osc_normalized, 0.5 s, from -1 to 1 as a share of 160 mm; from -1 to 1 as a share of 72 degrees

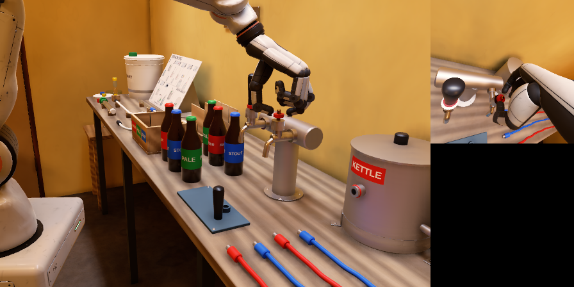R 663 174 242, -2 -1 -100, 99 -15 -2, 14, tips 25 41 155, 25 91 156, 9 61 105, -14 58 93, -30 56 83. Base. Camera 449 -704 467, 7 95 -31, 100 -6 1

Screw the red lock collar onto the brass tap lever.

[0.010, 0.011, -0.001, 0.001, -0.005, 0.408, 0.80, 0.000, 0.000, 0.000, 0.000, 0.000, 0.000, 0.000, 0.000, 0.000, 0.000, 0.000, 0.000, 0.000, 0.000, 0.000, 0.000, 0.000, 0.000]
